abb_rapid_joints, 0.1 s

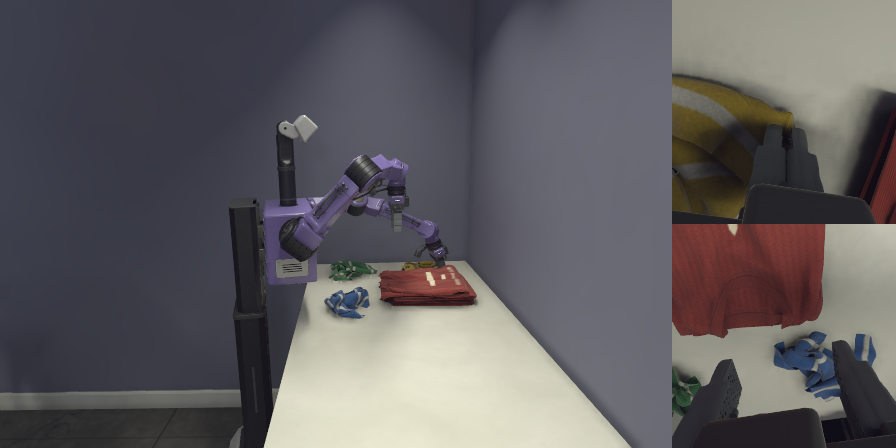R joints 139 16 63 93 -13 -99 101, 445 -21 1092, 0 0 -100, -16 -99 0, 70. L joints 98 14 43 47 -42 -53 35, 728 204 819, 35 -4 -94, -5 -100 3, 5. Torso joints 701. Base. Camera -1 -1587 1456, 13 97 -21, 99 -15 -3
T_ROB_R: MoveAbsJ [139.4,16.5,62.9,92.6,-12.7,-98.7,100.6], vmax, fine, tool0;
T_ROB_R: g_MoveTo 70.2;
T_ROB_L: MoveAbsJ [98.3,14.4,42.9,46.9,-42.4,-53.2,35.4], vmax, fine, tool0;
T_ROB_L: g_MoveTo 5.4;
Set_torso [701.4];
Set_base [0.0,0.0,0.0];

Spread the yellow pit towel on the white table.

T_ROB_R: MoveAbsJ [139.3,16.3,62.9,92.3,-12.7,-98.8,100.5], vmax, fine, tool0;
T_ROB_L: MoveAbsJ [97.9,14.8,42.9,46.7,-42.4,-53.0,34.7], vmax, fine, tool0;
T_ROB_L: g_MoveTo 0.4;
